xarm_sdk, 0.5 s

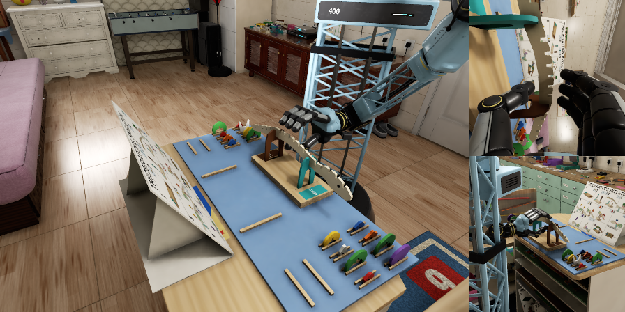R 522 -61 923, 83 -56 1, -6 -7 100, 45, tips 0 -35 176, 30 33 178, 0 33 178, -30 33 178. Base. Camera 1263 129 1348, -74 -38 -56, -46 89 -1
arm.set_servo_cartesian([521.6, -60.6, 923.1, 89.4, -5.4, 55.8])
arm.set_gripper_position(252)
arm.move_thumb(0.0, -35.3, 176.2)
arm.move_index(30.3, 32.7, 178.3)
arm.move_middle(0.0, 33.1, 178.1)
arm.move_ring(-30.3, 33.2, 178.0)
base.move(0.0, 0.0, 0.0)

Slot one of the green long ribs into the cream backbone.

arm.set_servo_cartesian([496.6, -44.3, 926.7, 89.7, -5.4, 55.8])
arm.set_gripper_position(261)
arm.move_thumb(0.0, -36.6, 176.2)
arm.move_index(30.3, 32.5, 178.4)
arm.move_middle(0.0, 33.8, 178.1)
arm.move_ring(-30.3, 34.0, 178.1)
